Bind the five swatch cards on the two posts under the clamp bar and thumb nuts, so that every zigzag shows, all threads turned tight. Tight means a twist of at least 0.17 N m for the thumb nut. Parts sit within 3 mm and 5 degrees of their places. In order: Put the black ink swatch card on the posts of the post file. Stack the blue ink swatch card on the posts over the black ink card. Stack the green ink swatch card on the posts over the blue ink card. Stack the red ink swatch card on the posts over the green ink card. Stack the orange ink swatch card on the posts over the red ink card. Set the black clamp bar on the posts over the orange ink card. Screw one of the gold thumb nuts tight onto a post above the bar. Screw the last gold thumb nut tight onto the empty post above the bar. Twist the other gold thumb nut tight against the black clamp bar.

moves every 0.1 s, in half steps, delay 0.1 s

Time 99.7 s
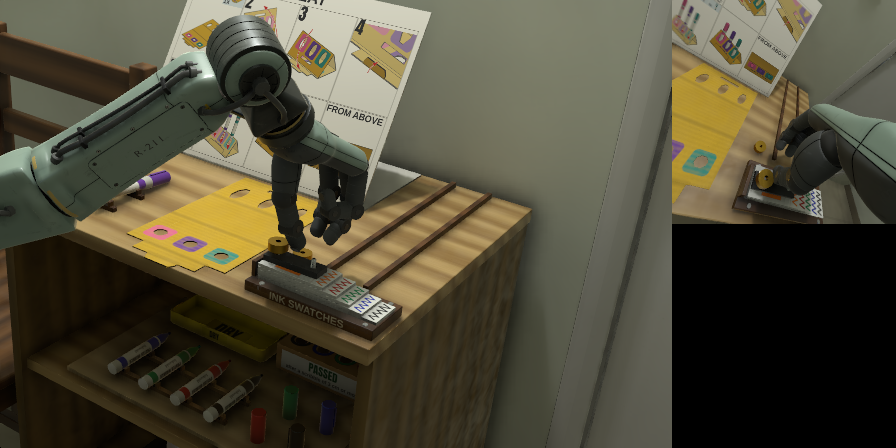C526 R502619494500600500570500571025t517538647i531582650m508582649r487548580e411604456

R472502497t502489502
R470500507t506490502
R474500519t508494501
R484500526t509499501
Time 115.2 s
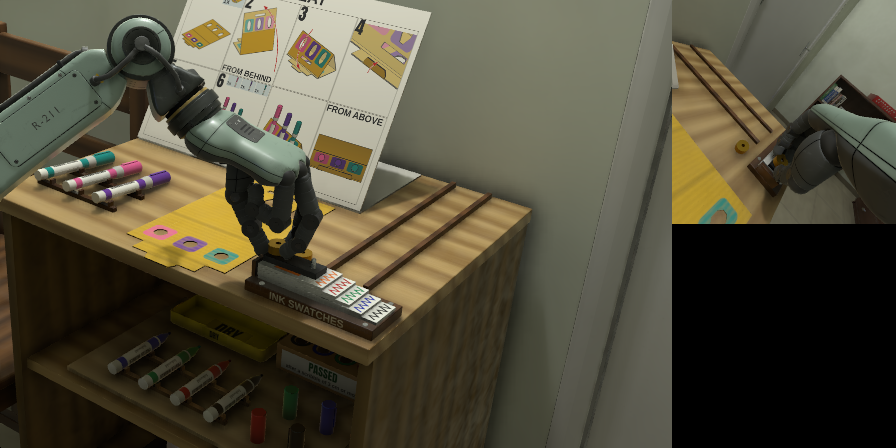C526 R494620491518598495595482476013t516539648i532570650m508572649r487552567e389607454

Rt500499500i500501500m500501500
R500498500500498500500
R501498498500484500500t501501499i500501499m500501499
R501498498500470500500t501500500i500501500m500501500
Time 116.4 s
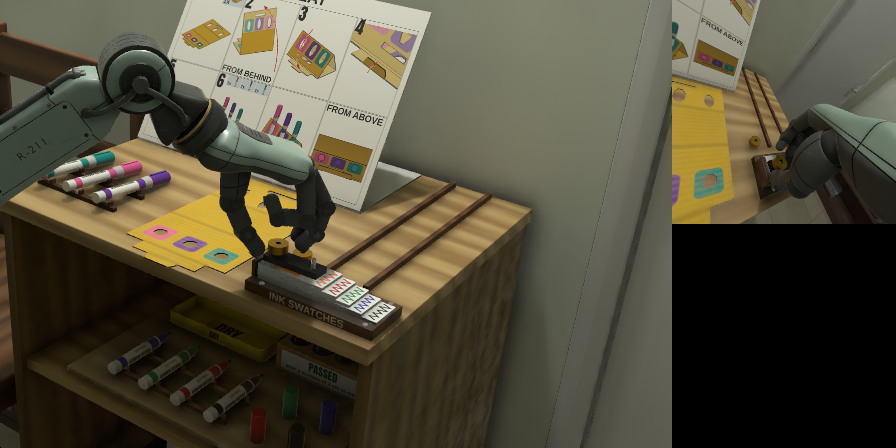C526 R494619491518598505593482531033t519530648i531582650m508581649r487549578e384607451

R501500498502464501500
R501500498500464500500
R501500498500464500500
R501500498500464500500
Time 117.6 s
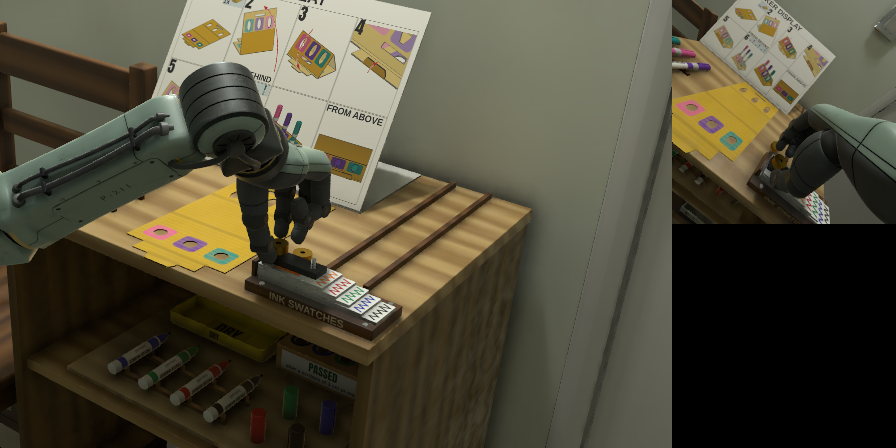C526 R494619490508598517539482590032t519530648i531582650m508581649r487548579e403605451

R502498501500464500500
R503500499499464502500
R503504499499464502500
R502506501500466500500
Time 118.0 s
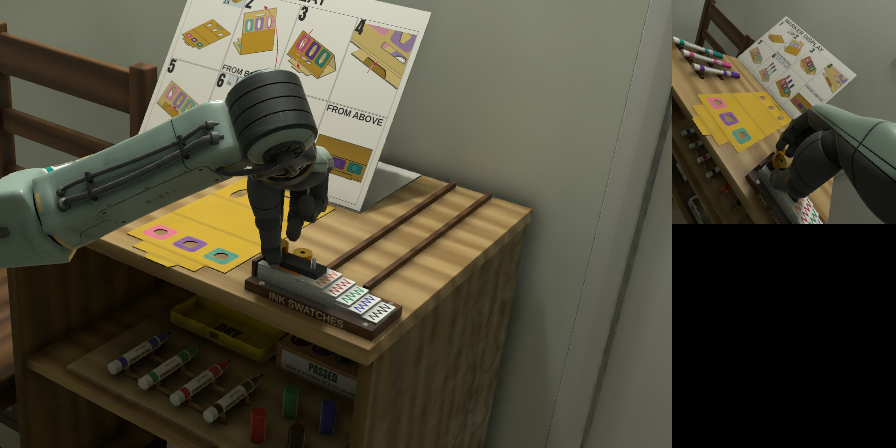C526 R494619490503598518513482598032t519530648i531582650m508581649r487548579e414603451

R500504500500480500500
hold
hold
Ri500498500m500499500
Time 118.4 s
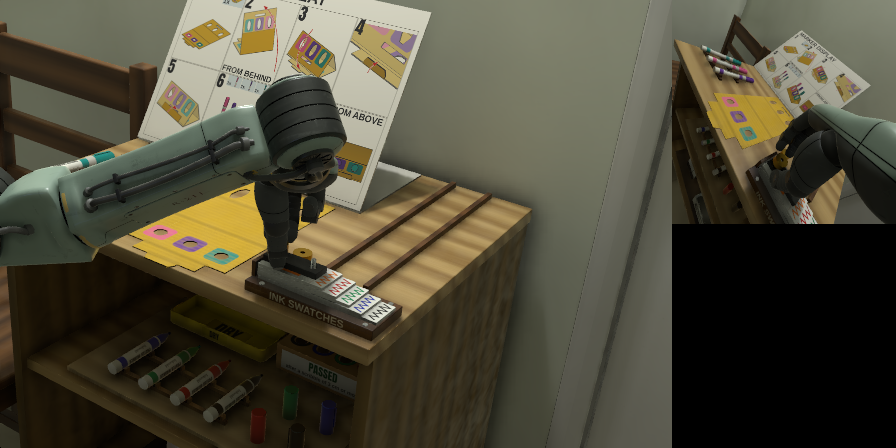C526 R494620490501598518500482598032t519530648i531582650m508581649r487548579e419601451

Rt500503500i500495500m500496500
R499502502
Rt500503501i500495500m501496501
Rt500503501i500495500m501496501
Rt500498500i500495500m500495500
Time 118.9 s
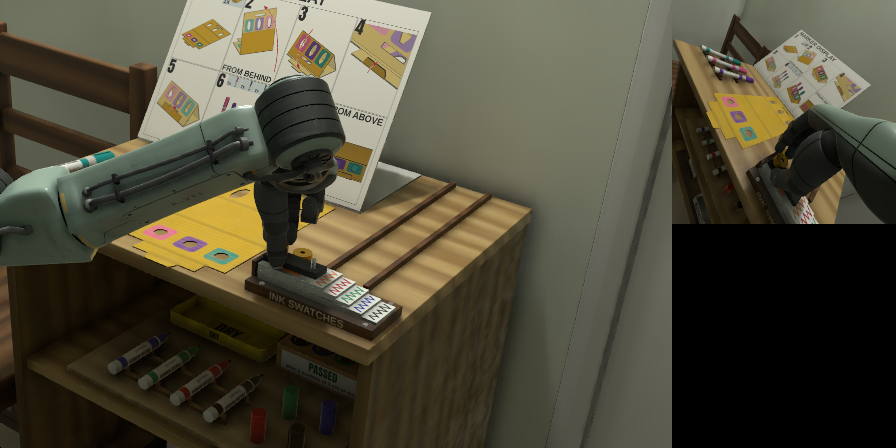C526 R494620491501598518501482598026t519533648i531577650m508578650r487548579e419601451

R500500500i500495500m500494500
Ri500495500m500494500
Rt500504499i500498499m500499499
Rt501515497i499494498m499495497r500501498
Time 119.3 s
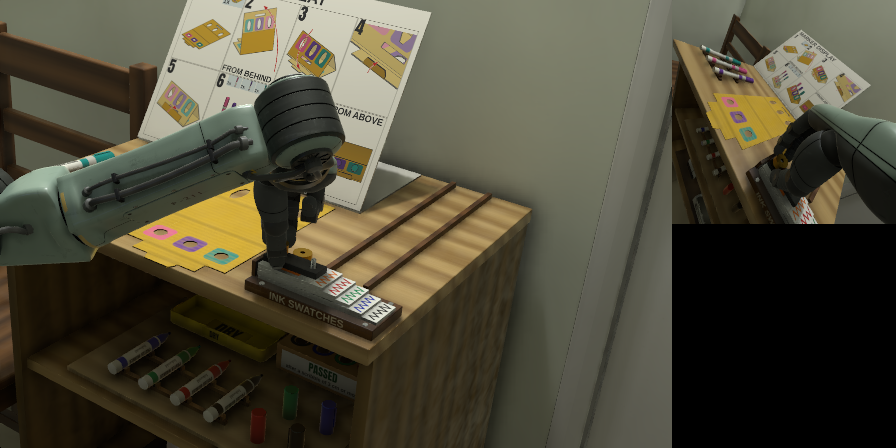C526 R494620491501598518501482598022t519531648i531571651m508572651r487548579e419601451

Rt503526493i498489495m499490494r500500496
Rt503533489i497484494m499485493
Rt503530489m499485493r500500497
R500500500t503531489i496483494m499484493r500500497
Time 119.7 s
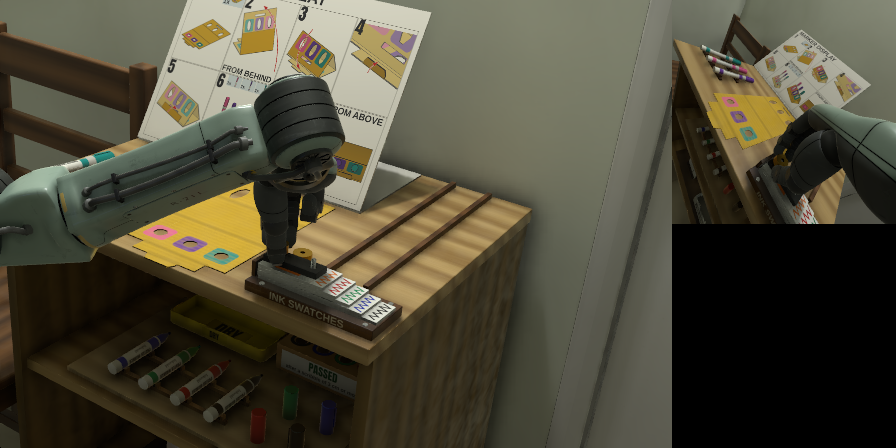C526 R494620490501598518501482598015t520537648i531571650m508572649r487548575e419601451

R500500500502502501500r500500497
R500500500502514501500t503527490i497484494m500485493r500500497
R500500500500528500500t502521493i498487495m500489495r500501497
R497500501501536498500t503522492m500488494r500501497
R497500501501538498500t504526491i497486494m499486493r500501497
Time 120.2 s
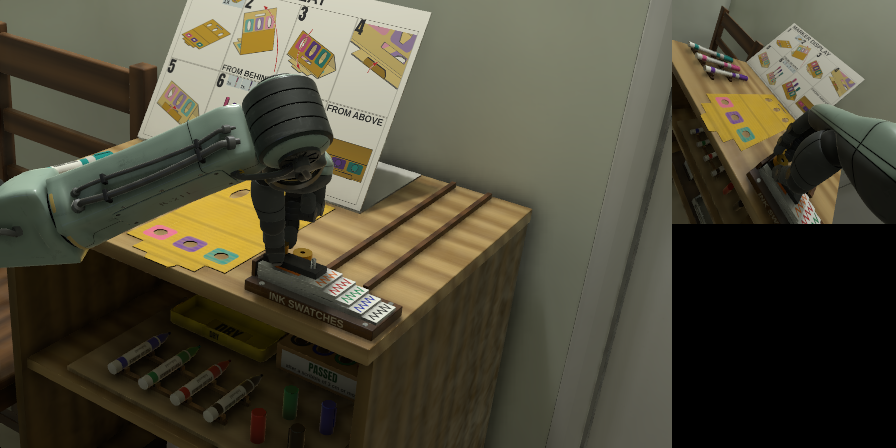C526 R494620490502598518511482598015t518538648i531570650m508572650r487549572e415602451

R500500500500536500500t507529489i497485494m499484492r500501497
R500500500500536500500t508530489i497485494m498482492
R500500500501538498500t510530489r500502499
R500500500501538498500i496485494
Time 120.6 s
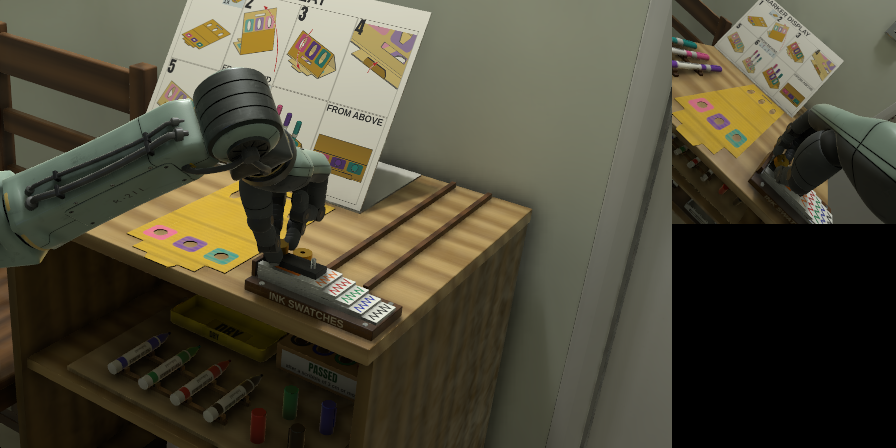C526 R494620491507598516538482591014t515538647i532569649m508572650r487550568e405605451

R502500501500538500500
R503500499500538500500
R503500499501536498500
R503500499501538498500
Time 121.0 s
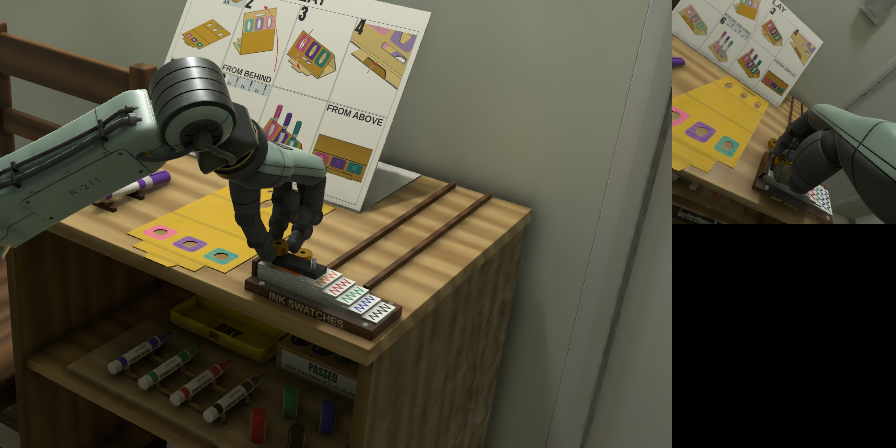C526 R493620491511598514562482577013t517539648i532568649m506572650r487552568e395607452

R503500499501538498500
R503500499500538500500t509530488m501482490
R503500499500538500500
R503500499500538500500
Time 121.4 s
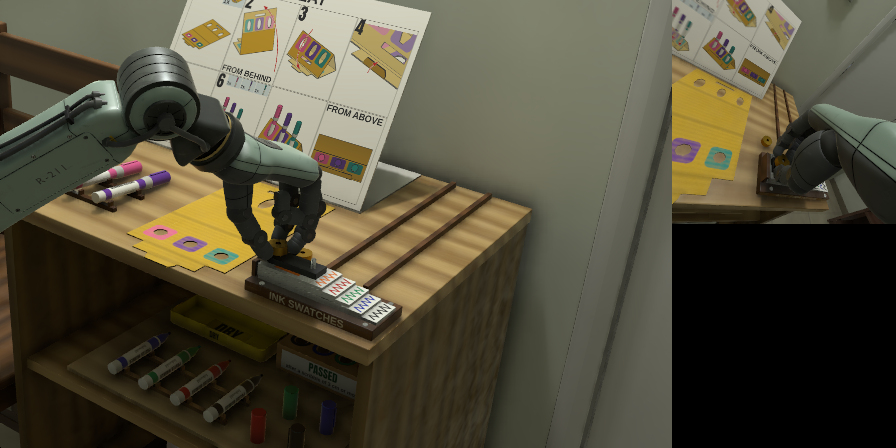C526 R493620491514598511580482557013t516539648i532568649m507573651r487552568e387607452

R501500498499538497500
R501500498499538497500
R501500498500538500500t510530488m497480490
R503500499500538500500
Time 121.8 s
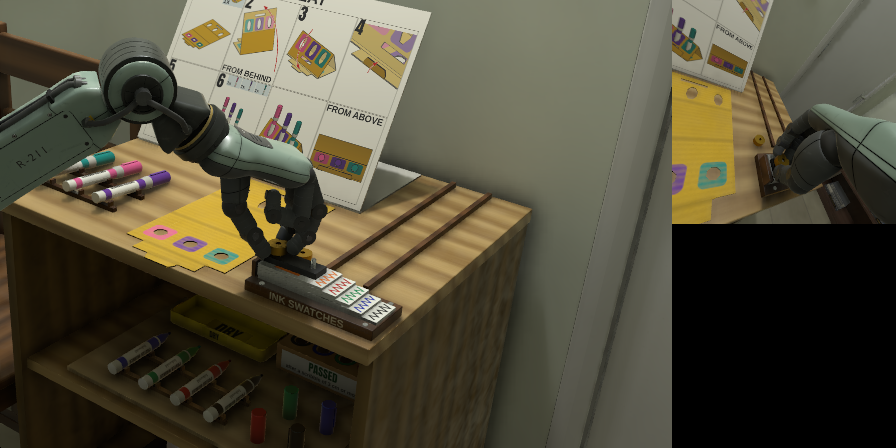C526 R493620491517598506593482533013t517539647i532568649m509574650r487552568e383607451

R503500499500538500500
R502500497500538500500
R502500497498538499500
R502500497498538499500
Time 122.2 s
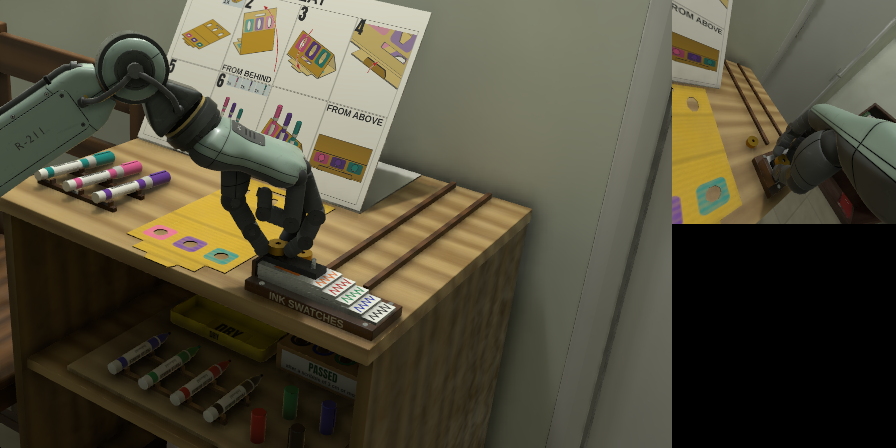C526 R493620491518598502598482506012t518539647i532568649m506573650r487552568e384607451

R502500497500538500500
R502500497500536500500
R502500497498524499500
R500500496
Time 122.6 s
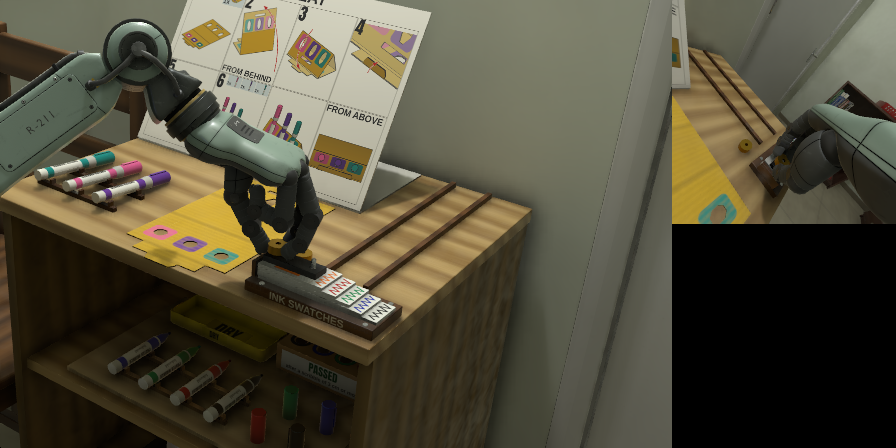C526 R493620492518598497596482480012t519539647i532568649m506572650r487552568e388607454

R500500496500504500500
hold
Rt507522493i497489496m501485493
Rt503508498i499496499m501495498
Rt500499500i500501500m499500500
Rm499500500
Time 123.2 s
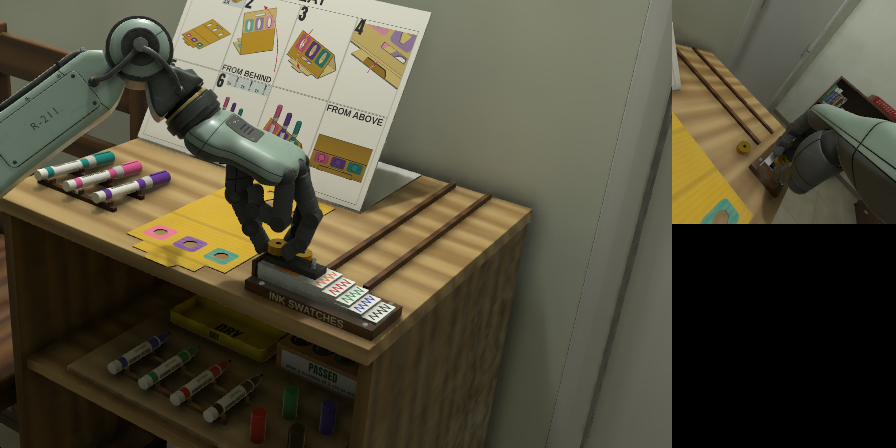C526 R494620492518598496595481477014t518538648i532568649m506573651r487552568e388607454

Ri500501500m499501500
Rt501500500i500500499
Rt500498499i500502499m500503499
Rt501494500i500509500m501506500r500499503
Rt501491500i499513500m502508499r500499506
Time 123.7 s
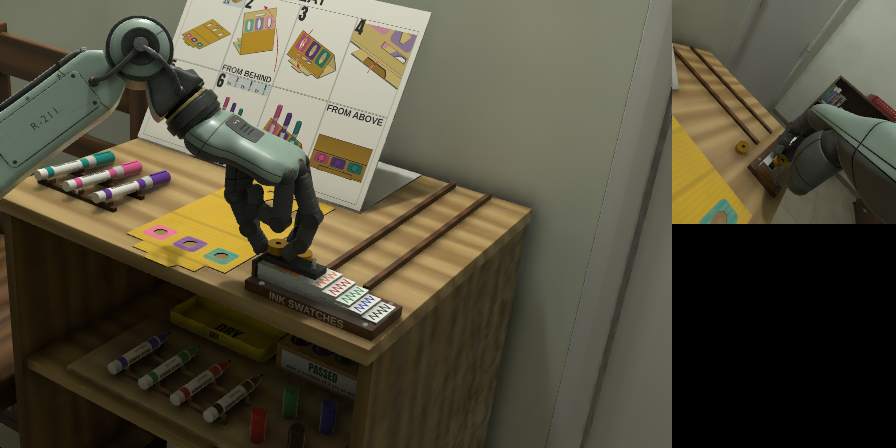C526 R494620491518598496595481476019t518535648i533572649m505575650r487552568e388607454

Rt501494501i498511501m502506500r500499506
Rt500499501i498504501m502503500r500499506
Ri499500500r500498505
R500498500t500502500r500498505
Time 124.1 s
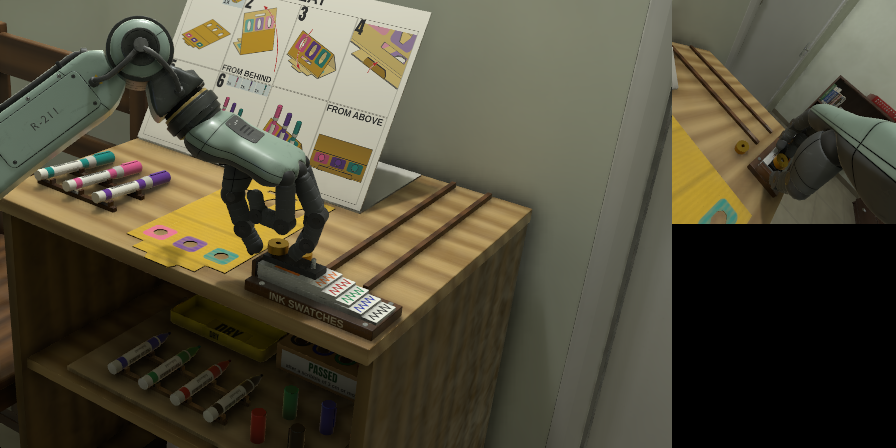C526 R494620491518598496595481476036t519528648i531584650m507582650r487550574e388607454

R502486501501494503500i500499500
R502474504500486504500
R509468515499478509500
R515468528498472511500
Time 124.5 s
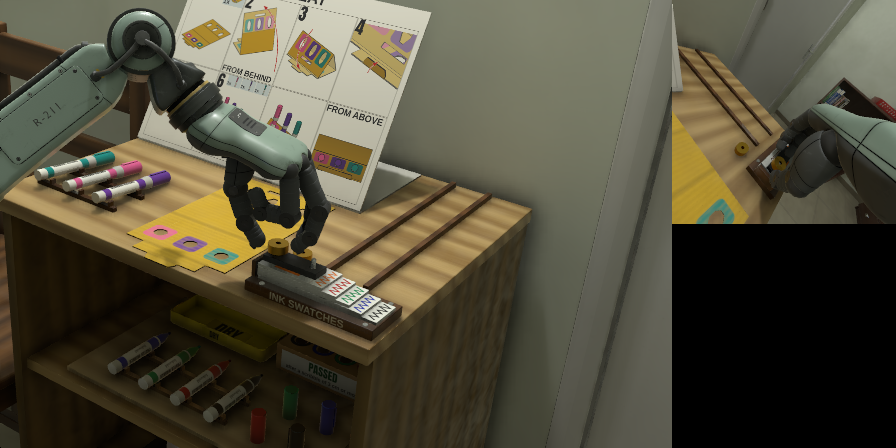C526 R494617491517598496597483481034t519530648i531583650m508582650r487548579e390607455

R521478539499470509500
R522492544501468510500
R523506543501468510500
R522518540501470510500
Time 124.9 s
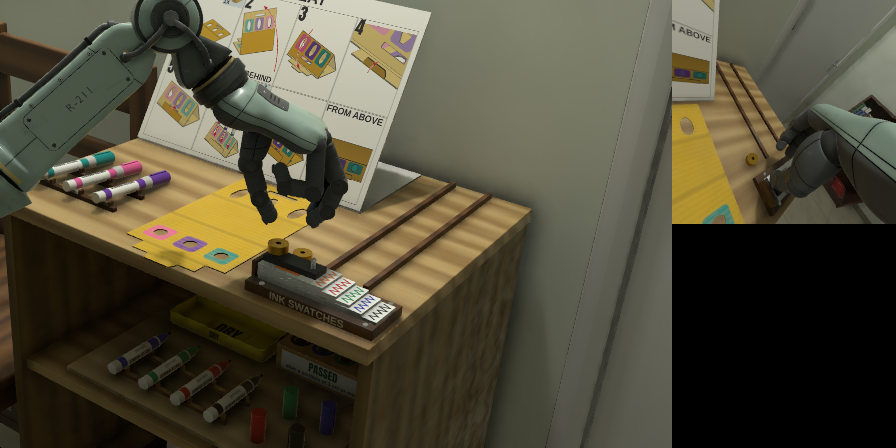C526 R498613499510600499599490503034t519530648i531582650m508582650r487548579e399606460

R517532529501470510500
R510542518501472510500
R504538509500480507500
R502526501501490503500
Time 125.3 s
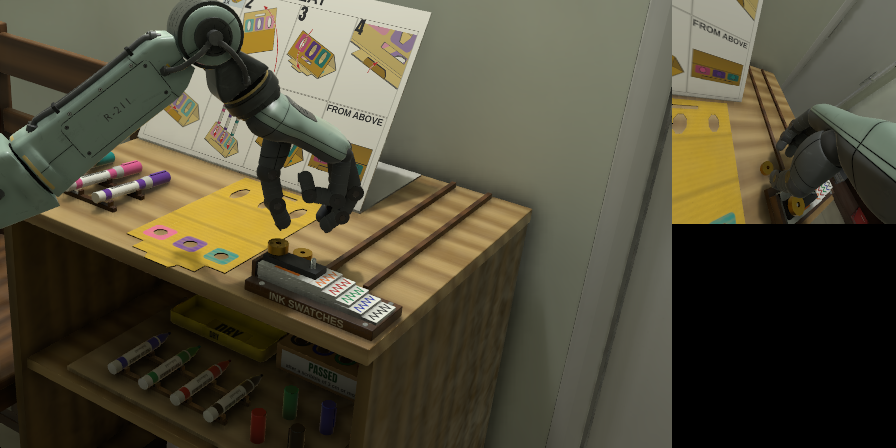C526 R501619506502600500597499526034t519530648i531582650m508582650r487548579e404605461

R500514500
hold
R500500500500500500500
hold
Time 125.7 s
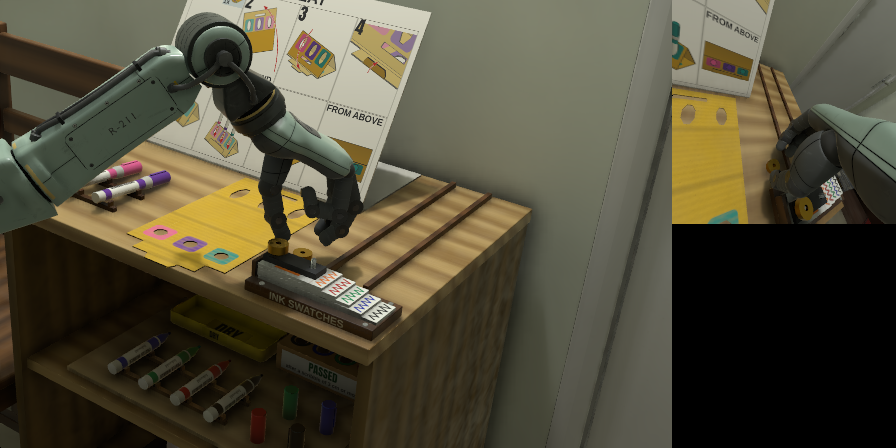C526 R501623506500600500595500530034t519530648i531582650m508582650r487548579e404605461

R500502500
R500510500500498500500
R501520498
R501526498
R500526500
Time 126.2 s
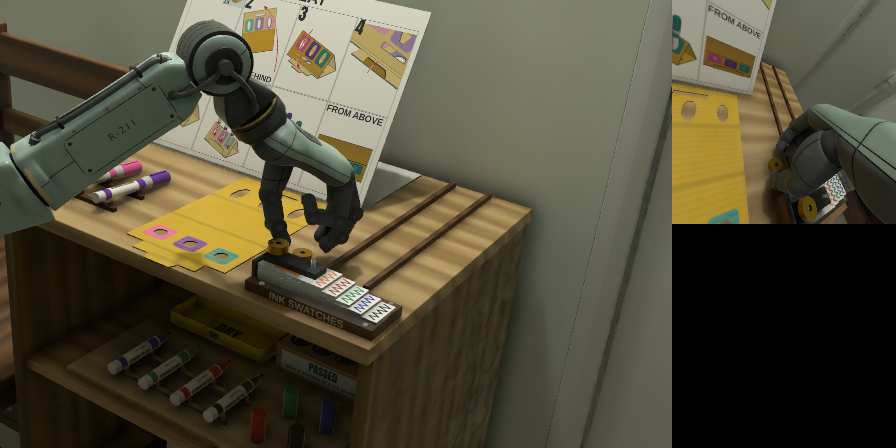C526 R501626506500600500595500531034t519530648i531582650m508582650r487548579e403605460

R500520500
R500512500
R500506500
hold
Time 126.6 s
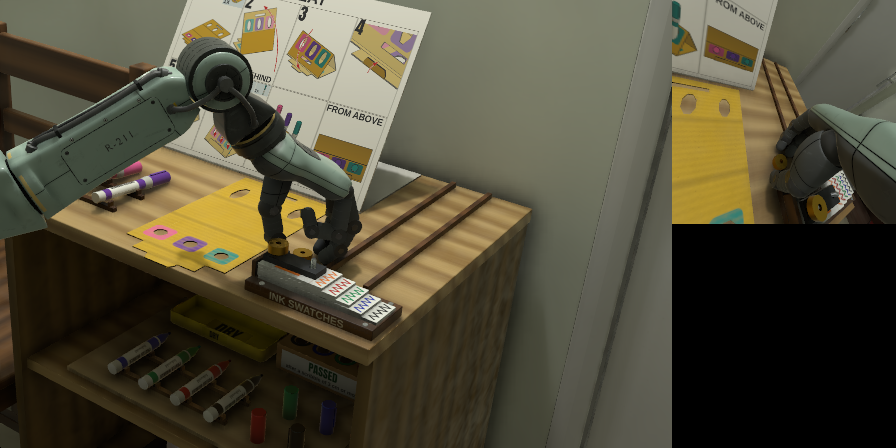C526 R501630506500600500595500531034t519530648i531582650m508582650r487548579e402605459

hold
Ri500498500m500498500
Rt500504501i500494500m500494500
hold
Rt500504500i500494500m500494500
Rt500507500i500494500m500494500
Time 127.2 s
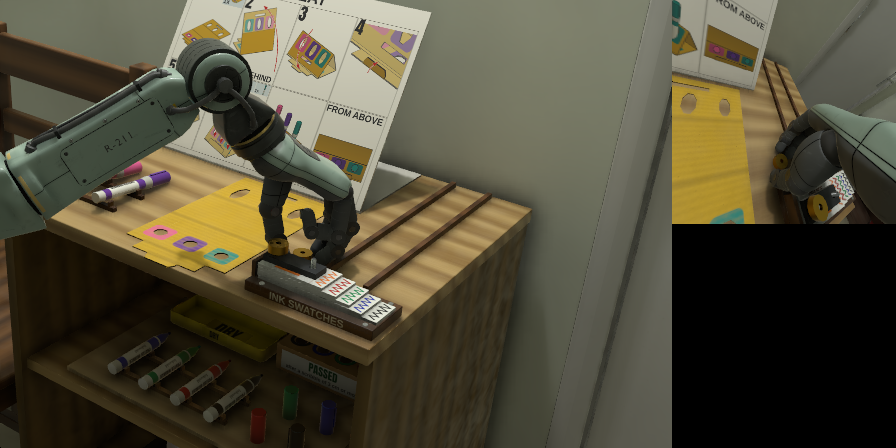C526 R501630506500600500595500531027t519532649i531578650m508578650r487548579e402605459

Ri500494500m500494500
R500500500t500506500i500494500m500494500
Rt500505499i500497499m500498499
Rt501512496i499495498m500495497r500500498
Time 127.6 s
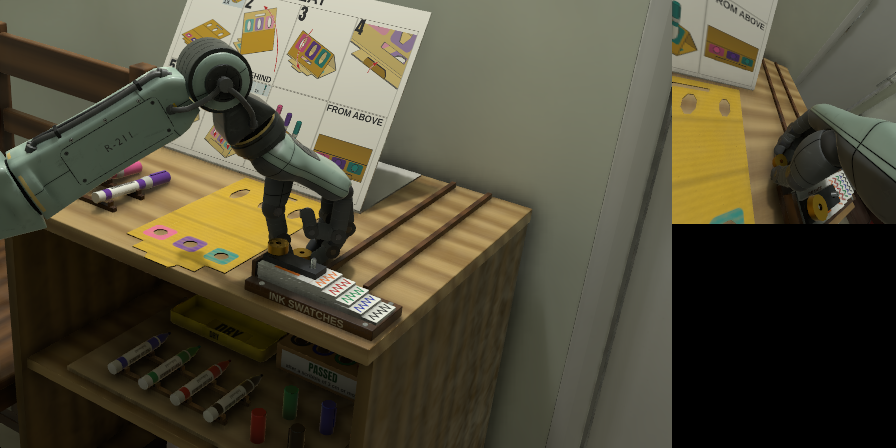C526 R501630506500600500595500531018t519535650i531572651m508572651r487548579e402605459

Rt502519494i498492497m500493496r500500496
Rt502521493i498491497m499491496
Rt502521494i498489497m499490496r500500496
Rt502520494i498489496r500500497
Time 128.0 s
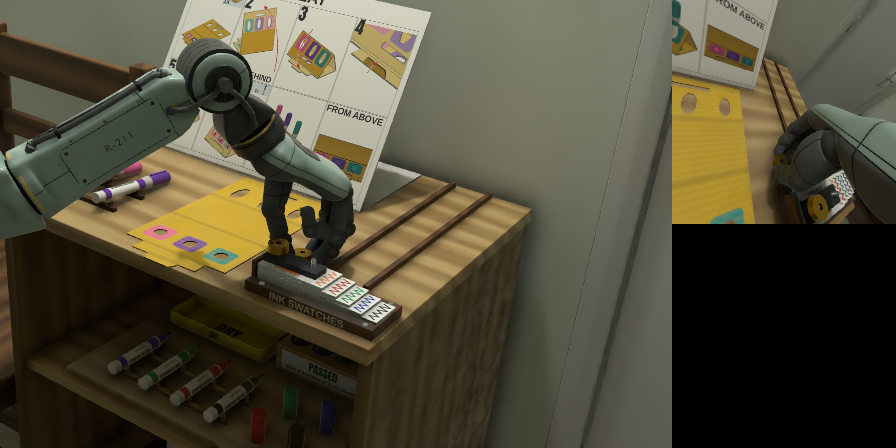C526 R501630506500600500595500531016t519538649i531572650m508572650r487548576e402605459

Rr500500497
Rr500501497
R500498500
R500488500r500501497
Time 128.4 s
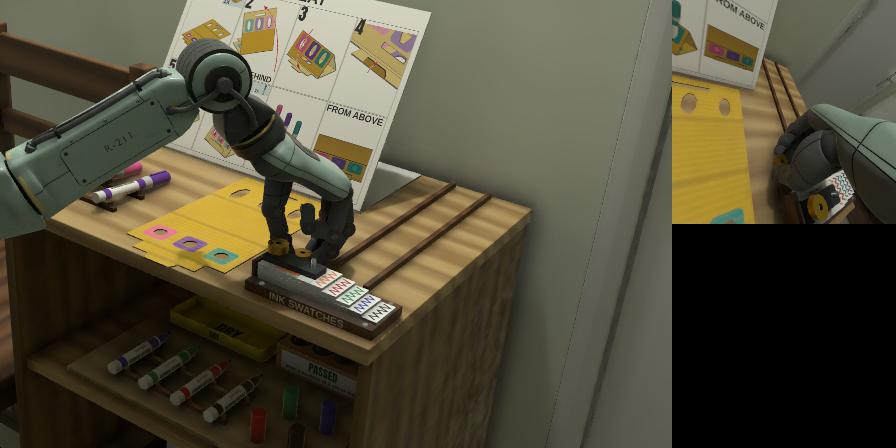C526 R501630506500600500595500531015t519538649i531572650m508572650r487549572e402605459

R500476500500498500500
R500468500500492500500r500501497
R500464500500486500500
R502462497500478500500
